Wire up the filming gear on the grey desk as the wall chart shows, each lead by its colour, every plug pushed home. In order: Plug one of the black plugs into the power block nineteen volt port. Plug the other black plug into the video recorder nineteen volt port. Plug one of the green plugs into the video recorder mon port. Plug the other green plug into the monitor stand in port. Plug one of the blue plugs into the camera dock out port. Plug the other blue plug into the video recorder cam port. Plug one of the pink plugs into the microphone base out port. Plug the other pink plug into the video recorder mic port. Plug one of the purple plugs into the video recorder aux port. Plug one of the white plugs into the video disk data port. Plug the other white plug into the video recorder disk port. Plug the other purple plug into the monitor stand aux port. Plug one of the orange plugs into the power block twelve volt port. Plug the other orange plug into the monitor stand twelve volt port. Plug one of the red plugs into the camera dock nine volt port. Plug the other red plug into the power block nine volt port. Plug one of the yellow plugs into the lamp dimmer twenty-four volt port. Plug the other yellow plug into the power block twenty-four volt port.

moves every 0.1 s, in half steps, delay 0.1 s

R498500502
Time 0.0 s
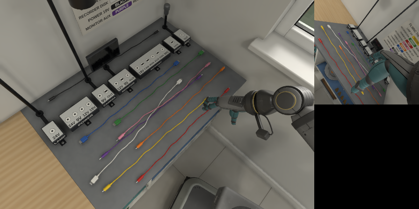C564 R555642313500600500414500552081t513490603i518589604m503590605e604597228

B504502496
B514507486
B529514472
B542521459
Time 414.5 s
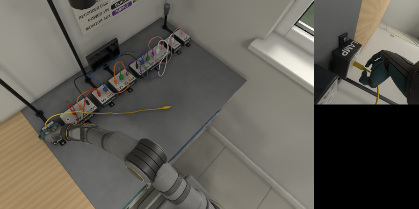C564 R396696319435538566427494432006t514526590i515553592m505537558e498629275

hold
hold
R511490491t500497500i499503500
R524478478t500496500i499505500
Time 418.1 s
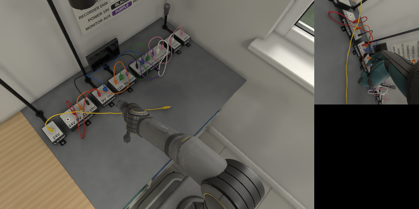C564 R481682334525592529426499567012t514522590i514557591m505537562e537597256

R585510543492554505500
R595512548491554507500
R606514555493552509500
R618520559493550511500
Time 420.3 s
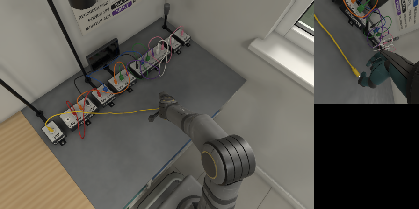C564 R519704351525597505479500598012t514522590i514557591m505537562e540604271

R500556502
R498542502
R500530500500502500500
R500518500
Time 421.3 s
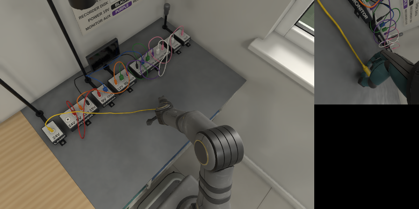C564 R518714351526596505482500598012t514522590i514557591m505537562e538609278

hold
Ri500495500
Ri500495500
Rt500501500i501495500
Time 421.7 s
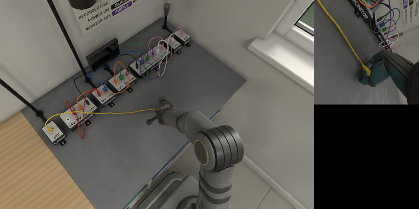C564 R518714351526596505482500598005t514527591i515552592m505537562e538609278

Rt500498500i500499500
Rt500500499i500498499m500500499
Rt501502498i501497498m500500497
hold
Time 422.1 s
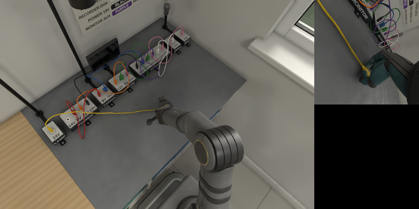C564 R518714351526596505482500598004t514526591i515549592m505537562e538609278

R500496502t501504499i501496499m500500497
R500490502m500500497
R500480502t500504499
R500468500t500504499i500496498m500500497
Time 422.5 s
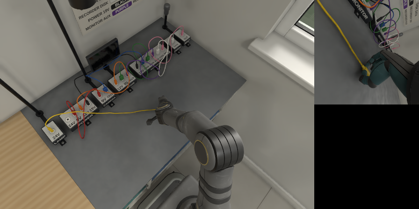C564 R518714351526596505482500598002t515527590i516548592m505537558e538609278

R500446500
R500422500m500500498
R500406500
R500408500
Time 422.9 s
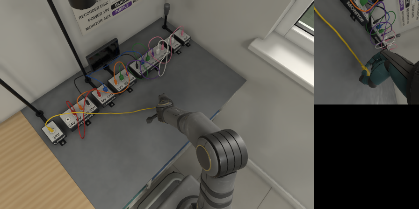C564 R518707351526596505482499598002t515527590i515548592m505537556e538606274

R500424500
R500448500
R498468500
hold
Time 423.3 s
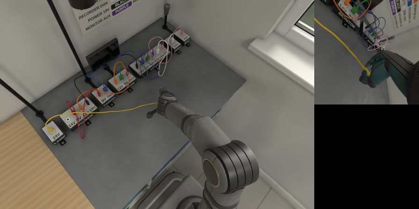C564 R518695351526596505482499598002t515527590i515548592m505537555e540601267

hold
hold
hold
R490486499t500507498i501494497
R476470494500500504500t502514494i503487492
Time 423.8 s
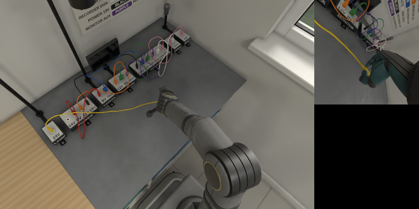C564 R518693351526596505482499598002t515527590i515548592m505537555e540601266

R457452489501500514500t503521487i505481485
R439442483502500526500t503523485i505479483m500501499
R424444478501500538500t503523485i505478482
R414450475502500548500m500501498
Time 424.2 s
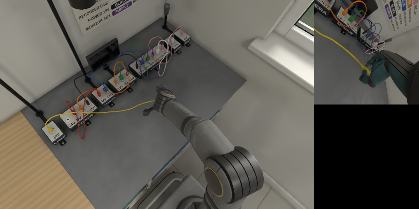C564 R513687350521598506483498598001t515529590i515547592m505537555e540599263

R414464473500502552500i505478482
R418474475500504554500
R424484478500506554500
R429490480500506556500
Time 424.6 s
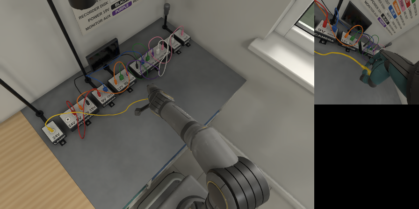C564 R500681346496600506484493599000t514530590i516547592m505538553e540598257

R433496481500508556500
R437500481498510556500
R439502481498512554500
R441504481498514554500
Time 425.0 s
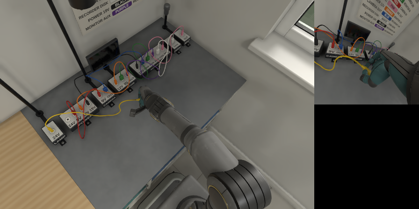C564 R488680343468595507491489599000t514530590i516547592m505538553e540597256

R441504481498516552500
R443504481496518552500
R443502481496522550500
R443502481496524550500
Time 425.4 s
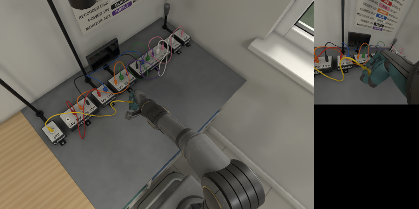C564 R478680341444582510501489599000t514530590i516547592m505538553e537597256

R441502481498526548500
R439502481498528548500e463510511
R435504479498532546500
R433504479501534544500
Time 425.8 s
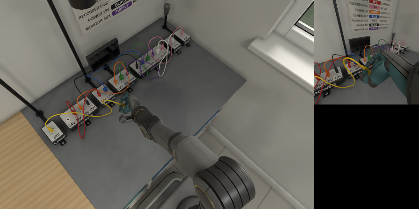C564 R469679338427566517516493598000t514530590i516547592m505538553e533598258

R428504476501536540500
R426504476503540538500
R418504471505542535500
R410504469507544533500
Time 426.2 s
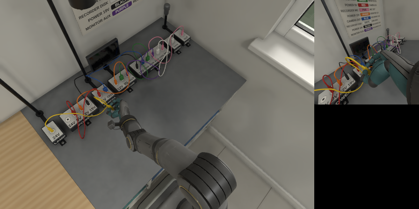C564 R458679335418548531535498594000t514530590i516547592m505538553e526601260

R398504466510546529500
R385504463512546527500
R371506460512546523500
R359512457513542519500
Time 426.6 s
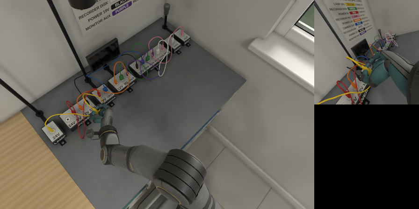C564 R443679332421533552555501583000t513530590i516547592m505538553e513607263

R358526465511532513500
R366544475508522507500
R392558493506512504500
R419566508
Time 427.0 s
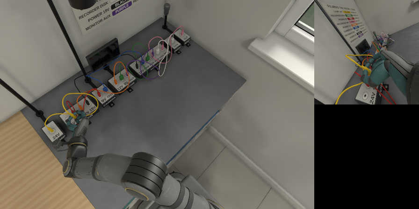C564 R422682327430523568570501571000t513530590i516547592m505538553e495623265

R451560516t506522486
R471548518
R487530513
hold
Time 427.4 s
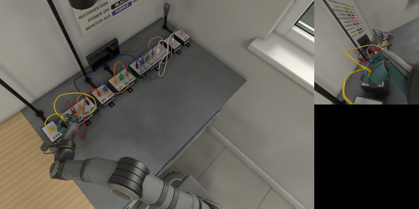C564 R412691328432522570572501569000t514530590i516547592m505538553e487637265

hold
hold
hold
hold
